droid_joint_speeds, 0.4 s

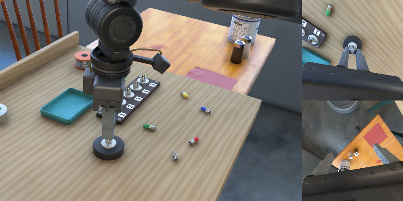R joints 149 -10 -132 96 -27 52 -156, 456 27 247, 0 0 -100, 0 100 0, 110. L joints 28 108 -43 103 -72 12 154, 272 673 54, 1 1 -100, -86 51 0, 19. Torso joints 666. Camera -246 926 486, 71 -46 -54, -50 -86 9

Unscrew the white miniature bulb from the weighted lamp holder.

[0.00, 0.00, 0.00, -0.01, 0.00, 0.01, 0.00, 0.00, -0.29, 0.10, 0.10, 0.01, 0.20, 0.09, -2.03, 0.82, -0.003]
